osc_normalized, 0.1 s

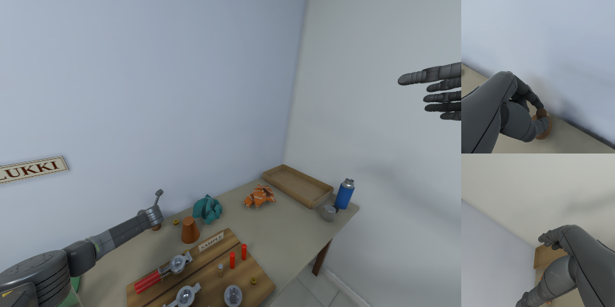R 354 -299 694, 87 45 -21, 43 -89 -15, 96, tips 15 -12 123, 21 106 124, 4 106 125, -13 107 122, -28 104 102. L 666 407 77, 59 -6 -81, -10 -100 0, 5, tips 15 -32 124, 16 -59 125, 6 -44 70, -10 -40 62, -21 -39 56. Base. Camera 85 2 694, 91 2 -40, 2 -100 0

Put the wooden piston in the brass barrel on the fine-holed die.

[0.000, 0.000, 0.000, 0.000, 0.000, 0.000, -1.00, 0.000, 0.000, 0.000, 0.000, 0.000, 0.000, 0.000, 0.000, 0.000, 0.000, 0.000, 0.000, 0.000, 0.000, 0.000, 0.000, -0.001, 0.032, 0.000, 0.000, 0.000, 1.00, 0.000, 0.000, 0.000, 0.000, 0.000, 0.000, 0.000, -0.001, -0.011, 0.000, 0.001, -0.010, 0.000, 0.000, 0.000, 0.000, 0.000, 0.000]
